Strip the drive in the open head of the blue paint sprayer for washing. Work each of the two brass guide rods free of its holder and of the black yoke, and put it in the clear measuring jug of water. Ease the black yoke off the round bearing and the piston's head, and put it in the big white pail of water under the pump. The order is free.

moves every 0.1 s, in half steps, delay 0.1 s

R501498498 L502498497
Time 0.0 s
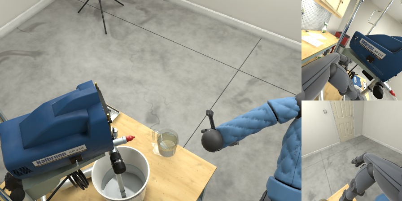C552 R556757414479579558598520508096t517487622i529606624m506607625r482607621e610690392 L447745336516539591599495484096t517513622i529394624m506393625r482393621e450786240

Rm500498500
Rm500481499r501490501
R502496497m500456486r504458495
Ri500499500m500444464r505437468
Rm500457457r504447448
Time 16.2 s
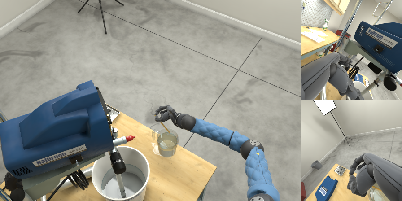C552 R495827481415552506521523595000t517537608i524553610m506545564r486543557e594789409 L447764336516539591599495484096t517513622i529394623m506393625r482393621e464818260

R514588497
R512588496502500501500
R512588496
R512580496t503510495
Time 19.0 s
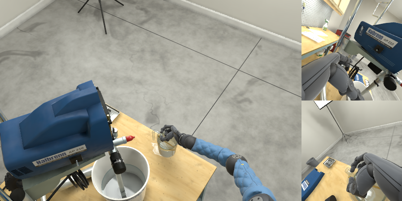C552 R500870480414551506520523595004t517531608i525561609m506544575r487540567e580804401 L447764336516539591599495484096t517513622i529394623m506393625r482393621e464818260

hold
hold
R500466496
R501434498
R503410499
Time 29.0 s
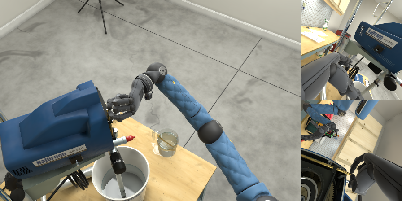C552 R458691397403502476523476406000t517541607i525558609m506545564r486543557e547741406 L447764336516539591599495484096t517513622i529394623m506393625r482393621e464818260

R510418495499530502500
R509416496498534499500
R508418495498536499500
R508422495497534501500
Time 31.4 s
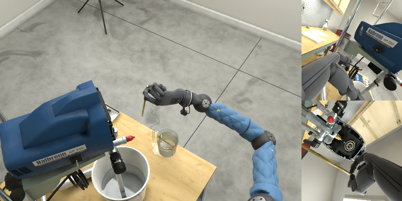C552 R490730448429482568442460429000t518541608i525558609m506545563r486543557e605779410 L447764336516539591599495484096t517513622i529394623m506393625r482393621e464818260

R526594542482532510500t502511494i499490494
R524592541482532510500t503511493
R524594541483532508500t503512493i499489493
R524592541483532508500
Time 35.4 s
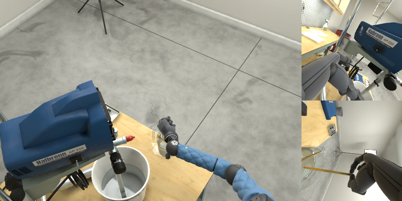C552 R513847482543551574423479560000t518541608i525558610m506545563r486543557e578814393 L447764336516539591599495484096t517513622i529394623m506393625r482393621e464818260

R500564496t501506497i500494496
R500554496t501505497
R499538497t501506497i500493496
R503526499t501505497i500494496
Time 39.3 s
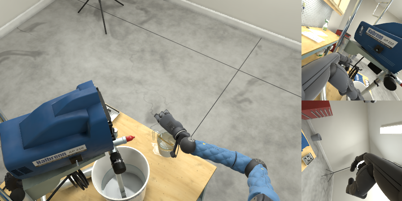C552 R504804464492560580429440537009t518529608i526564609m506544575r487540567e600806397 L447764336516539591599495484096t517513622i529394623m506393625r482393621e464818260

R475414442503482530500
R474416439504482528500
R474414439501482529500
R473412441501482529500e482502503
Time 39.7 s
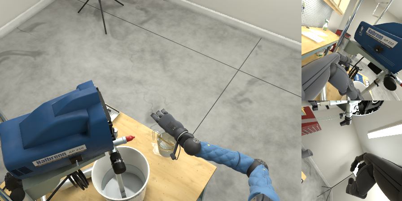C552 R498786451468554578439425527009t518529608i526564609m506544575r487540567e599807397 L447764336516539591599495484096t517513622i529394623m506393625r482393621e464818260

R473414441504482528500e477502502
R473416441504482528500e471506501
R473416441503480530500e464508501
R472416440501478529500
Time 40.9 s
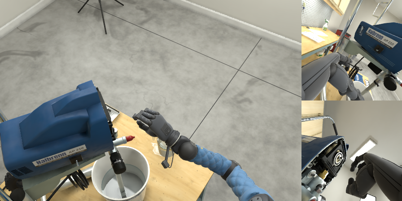C552 R476731413414512550489401507009t518529608i526564609m506544575r487540567e568808396 L447764336516539591599495484096t517513622i529394623m506393625r482393621e464818260

R468420442502478527500
R468418442502478527500
R469424443502480527500
R483452463501486517500
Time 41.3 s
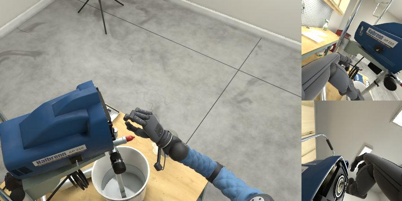C552 R468713401407493535509401505009t518529608i526564609m506544575r487540567e550805392 L446764336516539591599495484096t517513622i529394623m506393625r482393621e464818260

hold
hold
hold
hold
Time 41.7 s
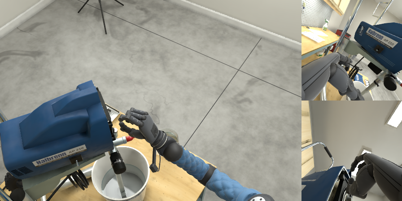C552 R466709398406489531514401505009t518529608i526564609m506544575r487540567e548805391 L447764336516539591599495484096t517513622i529394623m506393625r482393621e464818260

hold
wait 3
R484498499487502499500
R465498499472502496500
R460496496472500496500
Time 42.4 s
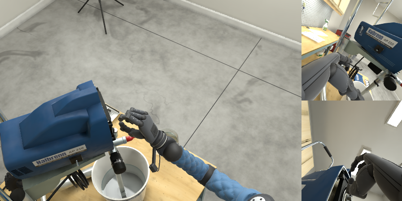C552 R464710398406492532513402512009t518529608i526564609m506544575r487540567e542805387 L447764336516539591599495484096t517513622i529394623m506393625r482393621e464818260

R468496494480500497500e463488479
R480496495e482488496
R486498496497502501500e493492500
R492498497
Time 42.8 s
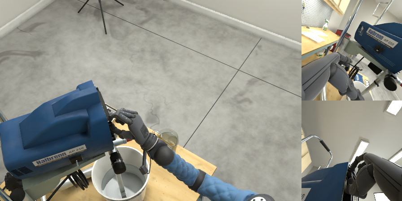C552 R457710398406497533511404524009t518529608i526564609m506544575r487540567e537802384 L446764336516539591599495484096t517513622i529394623m506393625r482393621e464818260

R498496496
hold
Rt500502500i500497500
Rt500504500i500495500
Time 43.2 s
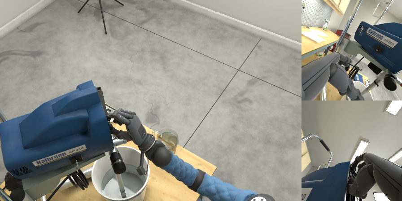C552 R456710397406497534512404524009t517529608i526564609m506544575r487540567e537802384 L446764336516539591599495484096t517513622i529394623m506393625r482393621e464818260

Rt500504500
Ri499495500
Rt500502500i499495500
Rt500502500i499495500
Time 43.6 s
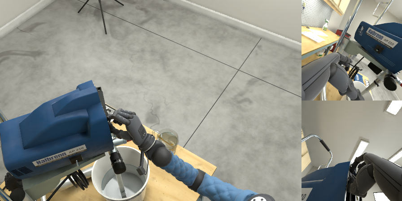C552 R456710397406497534512404524002t517532608i525558609m506544575r487540567e537802384 L446764336516539591599495484096t517513622i529394623m506393625r482393621e464818260

Rt500503500i500500499
Rt501502499i500496498
Rt502510495i499489493m500500497r500500497
Rt503516491i499483489
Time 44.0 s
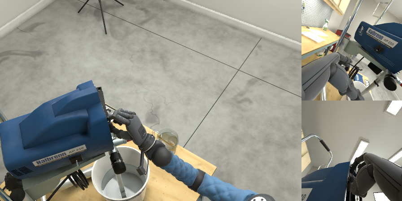C552 R456710397406497534512404524000t517534607i525557609m506544574r487540566e537802384 L446764336516539591599495484096t517513622i529394623m506393625r482393621e464818260

Rt503518490i498481487m500500497r500500497
Rt504519489i498480486m500500497r500500497
Rm500500497r500500497
Rm500500497r500500497
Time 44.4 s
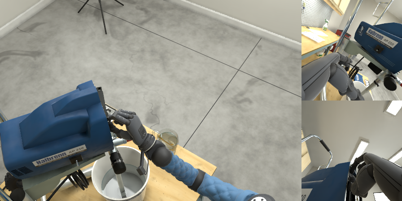C552 R456709397406497534512404524000t515535608i525556609m506544570r487541562e537802384 L446764336516539591599495484096t517513622i529394623m506393625r482393621e464818260

Rm500500497r500500497
hold
Rm500500497r500501497
hold
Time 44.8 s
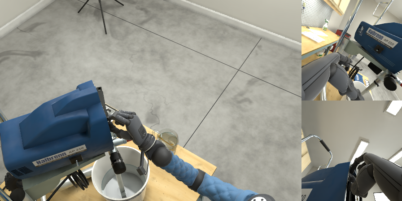C552 R456709397406497534512404524000t515535608i525556609m506544567r487541559e537802384 L446764336516539591599495484096t517513622i529394623m506393625r482393621e464818260

Rm500500497r500501498
R502500501498498499500
R507500504498492499500
R512500507500484500500t506519489m500501499r500501499
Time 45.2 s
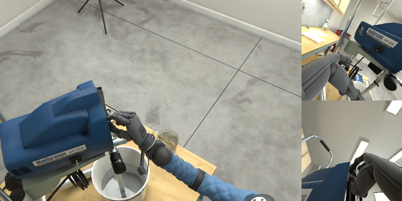C552 R456709397405497531511404525000t515535608i525556609m506544564r487542557e538802386 L446764336516539591599495484096t517513622i529394623m506393625r482393621e464818260

R514500508499480502500
R515500510499478502500
R513500510500478500500
R514498511500478500500
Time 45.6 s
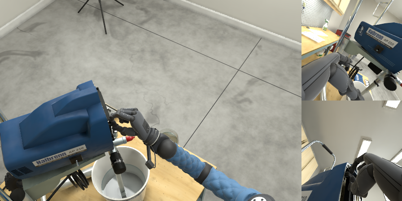C552 R459710399401496516508404526000t515535608i525556610m506545563r486543556e546800393 L446764336516539591599495484096t517513622i529394623m506393625r482393621e464818260

R510498506498486499500
hold
hold
Rt505515492i499485490
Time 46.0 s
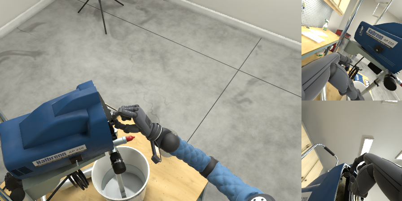C552 R460710399401497509506404527000t515535608i525556610m506545563r486543556e550798397 L446764336516539591599495484096t517513622i529394623m506393625r482393621e464818260

Rt502505498i500494497
Rt500499500i500501500
Rt500498500
Rt500497500i500503500
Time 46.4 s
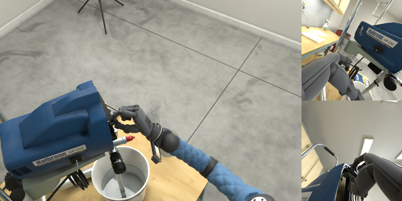C552 R460710399401497510505404527000t515534608i525557610m506545563r486543556e550798396 L447764336516539591599495484096t517513622i529394623m506393625r482393621e464818260

Rt500497500i500503500
Rt501494500i501507500m500500502r500499502
Rt501497500m500499506r500499505
Rt501498500i500504499m500498507r500497506
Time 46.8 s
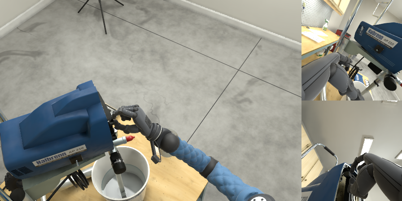C552 R460710400401497510506404527008t516529608i525563610m506544566r487542558e550799396 L446764336516539591599495484096t517513622i529394623m506393625r482393621e464818260

Rt501500500i500501499m500499507r500498506
Rm500500506r500499505
Rt501500500r500500504
hold
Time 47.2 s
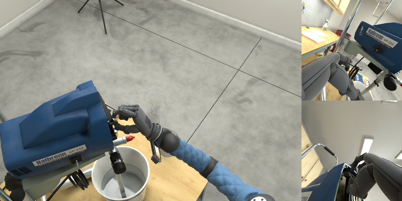C552 R460710399401497510506404527008t517529608i525564609m506543574r487540565e550799396 L446764336516539591599495484096t517513622i529394623m506393625r482393621e464818260

hold
R502498497502502501500
R504498490506508501500
R506498483509516501500
R507498478511520502500
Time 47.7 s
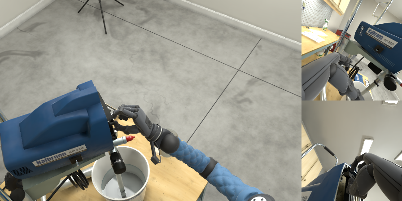C552 R460710399401496514507403524008t517529608i525564609m506544574r487540566e548800394 L447764336516539591599495484096t517513622i529394623m506393625r482393621e464818260

R503500480510518504500
R497500489508512503500
R490498496504508500500
R488496500503506502500
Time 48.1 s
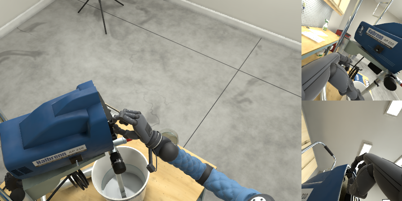C552 R460710396403493525511402517008t517529608i525564609m506544574r487540566e544803390 L446764336516539591599495484096t517513622i529394623m506393625r482393621e464818260

R488496500503504502500
R494496499
R498496499
hold
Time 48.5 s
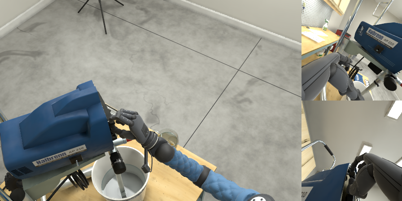C552 R458710397404492527512402515008t517529608i525564609m506544574r487540566e542803389 L446764336516539591599495484096t517513622i529394623m506393625r482393621e464818260

Rt501502500i500498500
Rt500505500i499495500
Rt500504500
Rt500503500i500495500
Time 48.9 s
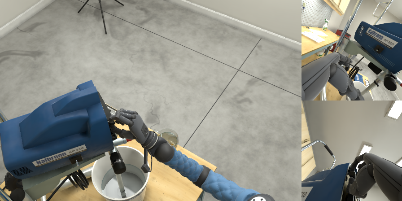C552 R458710397404492527512402515004t517532608i525561609m506544574r487540566e542803389 L446764336516539591599495484096t517513622i529394623m506393625r482393621e464818260

Rt500502500i499495500
Rt500502500
Rt501501499i500497499
Rt501509495i499491494m500500498r500501498
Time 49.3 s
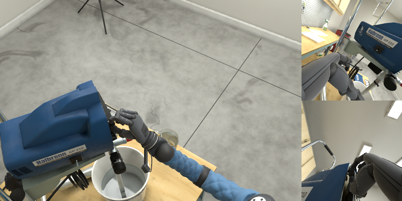C552 R458710397404492527512402515000t517534608i525557609m506544574r487540566e542803389 L446764336516539591599495484096t517513622i529394623m506393625r482393621e464818260

Rt503516490i499485489m500500497r500500497
Rt503518490i499483488
Rt504520489i499481487m500500497r500500497
Rt503516492i499484490m500500497r500500497
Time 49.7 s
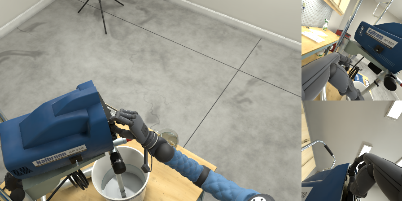C552 R458710397404492527512402515000t517535607i525556609m506544572r487540563e542803389 L446764336516539591599495484096t517513622i529394623m506393625r482393621e464818260

Rt502511495i499488493m500500497
Rt502508496i499490494m500500497r500500497
Rm500500497
Rm500500497r500501497
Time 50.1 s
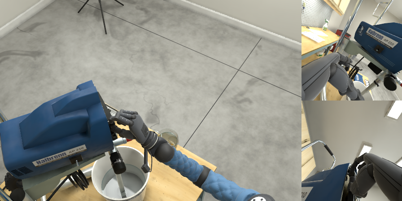C552 R458710397404492527512402515000t517535607i525556609m506544568r487540560e542803389 L446764336516539591599495484096t517513622i529394623m506393625r482393621e464818260

hold
Rm500500497r500501498
hold
hold
Rm500501499r500501499
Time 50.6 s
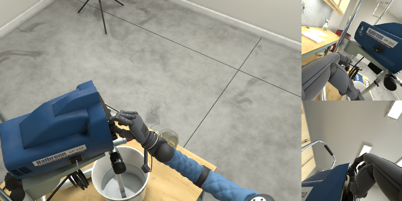C552 R458710397404492527512402515000t517534607i525556609m506544563r487542557e542803389 L446764336516539591599495484096t517513622i529394623m506393625r482393621e464818260

hold
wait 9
R511498502
R518498504
R525496509
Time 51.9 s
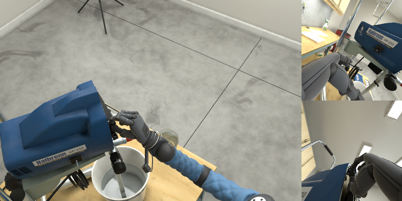C552 R460710397404492527512402515000t517535607i525556609m506545563r486542556e544803390 L446764336516539591599495484096t517513622i529394623m506393625r482393621e464818260

R530494509
R540494511t503511495i499488492
R553494514t503513494i499486491
R566492520t503516492i499485490
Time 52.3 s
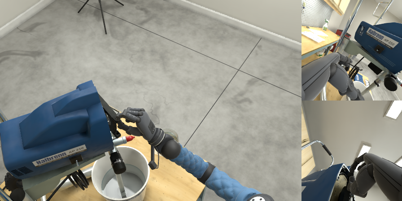C552 R466710401404493527512402515000t517534608i525556610m506545563r486542556e550803393 L446764336516539591599495484096t517513622i529394623m506393625r482393621e464818260

R570488520t504517491i499483487e562494534
R556484504t505519489i499482484
R523492498t506520489i498481484
hold
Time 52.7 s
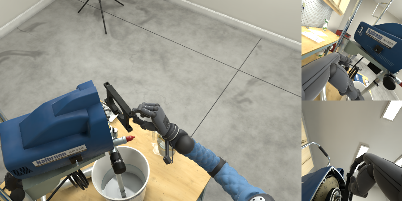C552 R476709404404492527512402515000t515535607i525555609m506545563r486542556e559802398 L447763336516539591599496484096t517513622i529394623m506393625r482393621e464818260

Rt507519490i499482486
hold
hold
R505494496
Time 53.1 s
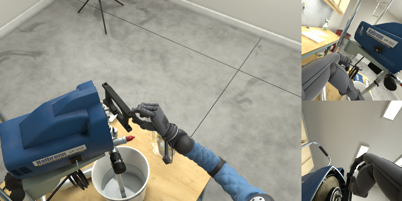C552 R475709404404492527512402515000t514535607i525555609m506545563r486542556e559802398 L447764336516539591599495484096t517513622i529394623m506393625r482393621e464818260

R504494498
hold
hold
hold
R508516514500514493500
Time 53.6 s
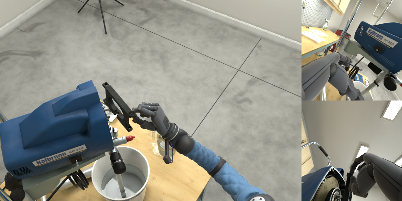C552 R476709404404492527512402515000t514535607i525555609m506545563r486542556e559802398 L446764336516539591599495484096t517513622i529394623m506393625r482393621e464818260

R512536533498528485500
R517542541494532482500
R520542540494532482500
R523542538497532482500
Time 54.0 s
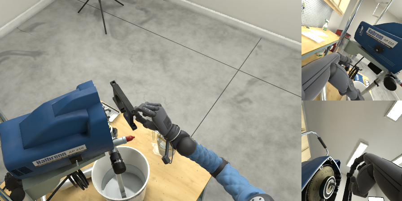C552 R478717412411503545504401516000t514535607i525555609m506545563r486542556e563805397 L447764336516539591599495484096t517513622i529394623m506393625r482393621e464818260

R524542536494530482500
R525544535491528485500e515510498
R522548533485524486500
R516552531478518491500t509519490i499481485
